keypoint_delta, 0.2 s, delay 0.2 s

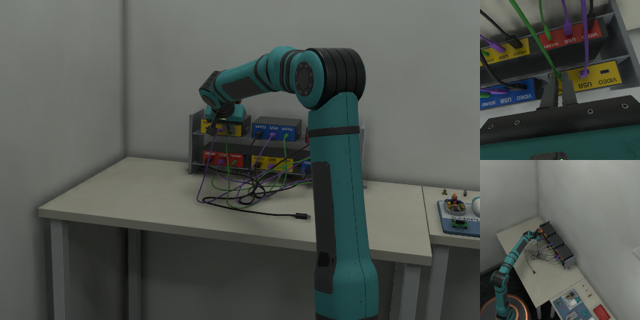R -13 396 1896, 17 66 73, -97 0 23, 8. Camera 565, 1 25 97, 100 -4 0

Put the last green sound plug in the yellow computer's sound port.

R503499513493501501509501497
